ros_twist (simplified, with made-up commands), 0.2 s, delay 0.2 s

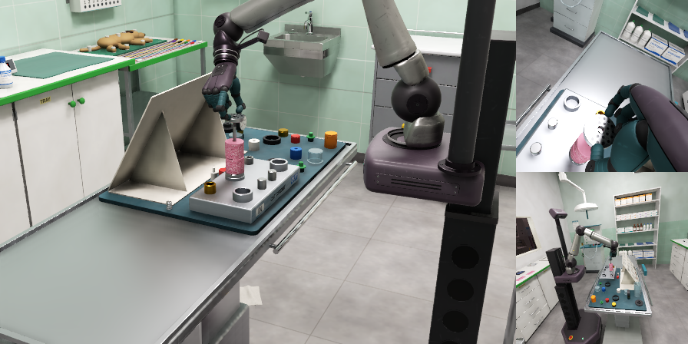R 467 151 208, -27 2 -96, 7 100 0, 26, tips 16 19 107, 17 74 108, 6 45 63, -10 43 56, -22 42 51. Base. Camera -77 1448 635, 32 -87 -37, -94 -35 0

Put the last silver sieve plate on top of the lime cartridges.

twist: {linear: {x: 0.003, y: 0.000, z: -0.031}, angular: {x: 0.02, y: 0.00, z: 0.00}}
gripper: {position: 0.010}
thumb: {thumb_x: 0.000, thumb_y: 0.000, thumb_z: 0.000}
index: {index_x: 0.000, index_y: 0.000, index_z: 0.000}
middle: {middle_x: 0.000, middle_y: 0.000, middle_z: 0.000}
ring: {ring_x: 0.000, ring_y: 0.000, ring_z: 0.000}
little: {little_x: 0.000, little_y: 0.000, little_z: 0.000}
cmd_vel: {linear: {x: 0.000, y: 0.000}, angular: {z: 0.00}}
